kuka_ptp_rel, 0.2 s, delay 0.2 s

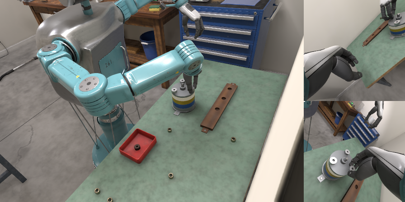R joints 99 31 -81 78 113 -73 -49, 551 -88 106, 0 -1 -100, -6 100 -1, 14, tips 15 32 124, 25 60 126, 6 62 125. L joints 120 66 -91 129 78 -74 52, 470 230 170, 0 0 -100, -97 25 0, 30, tips 15 -24 125, 23 -70 126, 6 -69 125. Torso joints 235. Base. Camera 722 -700 606, -38 66 -65, 91 39 -14

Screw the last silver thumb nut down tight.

R: PTP_REL {A1 4.58, A2 1.66, A3 -5.89, A4 8.72, A5 -15.22, A6 3.76, A7 30.73}
R: GRIP(0.0)
L: PTP_REL {A1 0.00, A2 0.06, A3 0.01, A4 0.04, A5 0.00, A6 0.01, A7 -0.01}
L: GRIP(30.4)
